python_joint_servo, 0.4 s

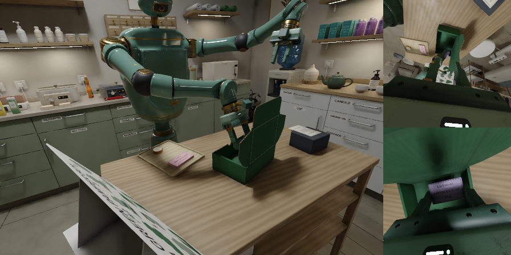R joints 73 10 -84 66 70 -84 -94, 613 -52 125, 43 -2 -90, -2 -100 2, 74. L joints 95 29 -61 51 142 -127 -20, 602 219 398, 0 -46 -89, 100 0 0, 35. Torso joints 384. Camera 922 -598 444, -68 63 -38, 70 72 -5
right.servo_j([1.268, 0.178, -1.461, 1.154, 1.224, -1.462, -1.638])
right.gripper.move(0.074)
left.servo_j([1.652, 0.514, -1.072, 0.895, 2.486, -2.209, -0.341])
left.gripper.move(0.035)
torso.move(0.384)

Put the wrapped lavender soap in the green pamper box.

right.servo_j([1.195, 0.067, -1.479, 0.863, 1.124, -1.234, -1.820])
right.gripper.move(0.065)
left.servo_j([1.652, 0.516, -1.072, 0.900, 2.487, -2.208, -0.338])
